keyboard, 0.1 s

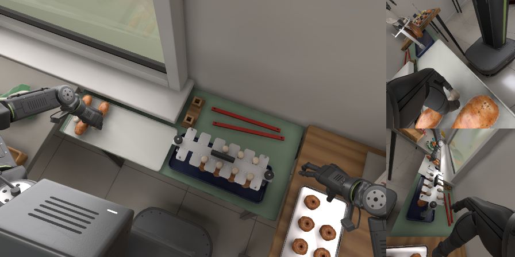R 323 807 138, 0 100 0, -61 0 80, 81, tips 13 -11 103, 20 88 105, 5 90 105, -9 34 55, -18 33 50. L -402 1053 411, -15 99 6, -91 -16 38, 10, tips 13 -23 104, 13 -55 105, 6 -37 57, -8 -35 51, -18 -33 46. Base. Camera 1839, -2 93 35, 100 2 0

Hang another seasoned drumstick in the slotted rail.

L> d2 r18 w6 k1 l2 x10
